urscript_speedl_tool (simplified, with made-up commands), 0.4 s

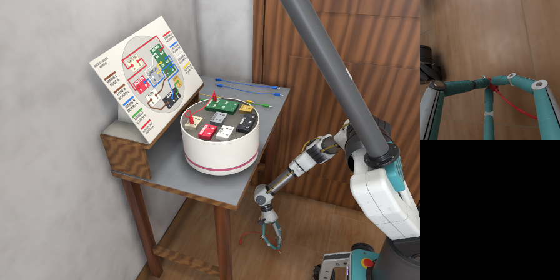R 245 1478 991, 22 83 -51, -34 55 76, 6, tips 0 -7 198, 9 4 198, -10 4 198. Base. Camera 1553, -4 61 79, 100 7 0

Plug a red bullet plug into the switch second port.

speedl(in_tool([-0.026, -0.134, -0.124, -0.48, 0.00, 0.02]), a=5)
rq_move(255)
set_thumb([0.000, 0.000, 0.000])
set_index([-0.002, 0.000, -0.003])
set_middle([0.001, 0.000, -0.003])
set_base([0.000, 0.000, 0.000])
